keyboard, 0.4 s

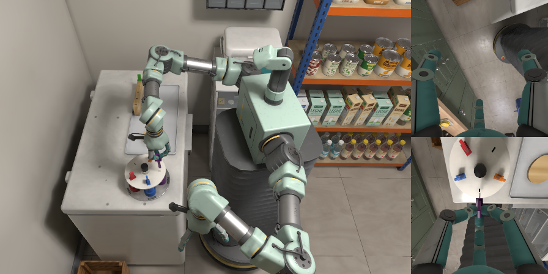R -155 1062 722, 0 100 0, 48 0 88, 5, tips 0 -12 146, 9 5 146, -9 5 146. L 17 986 381, 0 100 0, -21 0 98, 142, tips 0 82 147, 71 -41 147, -71 -41 147. Base. Camera 1275, 3 79 61, 100 -3 0

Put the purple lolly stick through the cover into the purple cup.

R> a3 f5 k1 e1 j1 x5 thumb 0 1 -1 index 1 0 0
